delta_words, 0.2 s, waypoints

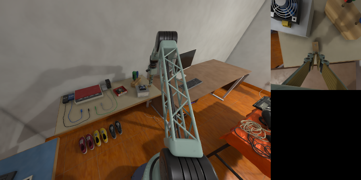R 212 730 1037, 0 100 0, -23 0 97, 8. Camera 795, 0 64 77, 100 0 0

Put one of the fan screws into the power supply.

R left 10 up 40 near 10 tipaway 0 close 8
